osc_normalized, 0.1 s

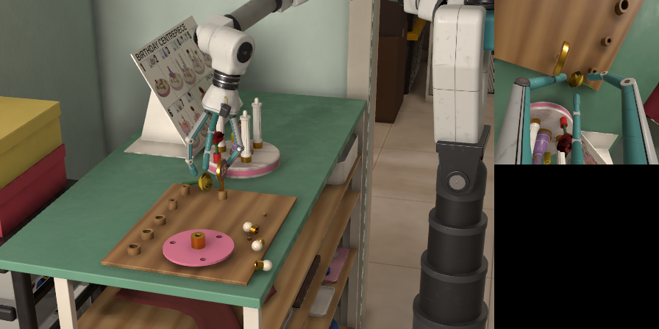R 563 52 54, 19 15 -97, 98 -5 18, 48, tips 0 -30 200, 27 15 199, -26 15 199. Camera -169 1614 813, 34 -85 -40, -93 -37 -2

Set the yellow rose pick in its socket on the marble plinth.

[0.011, 0.004, -0.023, 0.001, 0.007, -0.001, 0.55, 0.000, 0.000, 0.000, 0.000, 0.000, 0.000, 0.000, 0.000, 0.000]
